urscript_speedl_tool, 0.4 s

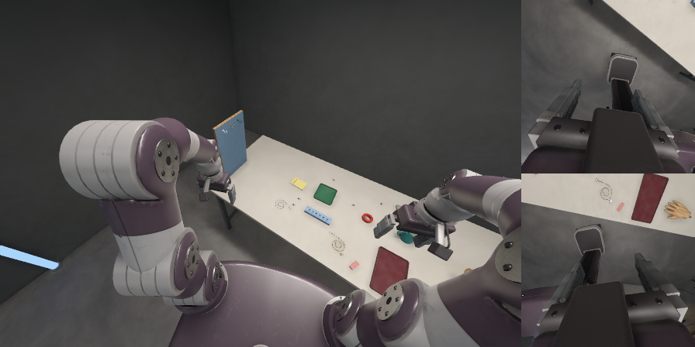R 386 487 191, 0 100 1, 97 0 -24, 94. L -153 539 361, 0 100 1, 97 0 -24, 94. Base. Camera 1044, 0 75 66, 100 0 0

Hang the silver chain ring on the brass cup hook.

speedl(in_tool([0.008, -0.007, 0.000, 0.00, -0.01, 0.00]), a=5) # right
rq_move(0) # right
speedl(in_tool([0.007, -0.006, 0.003, 0.00, -0.01, 0.00]), a=5) # left
rq_move(0) # left
set_base([0.188, 0.113, -0.290])
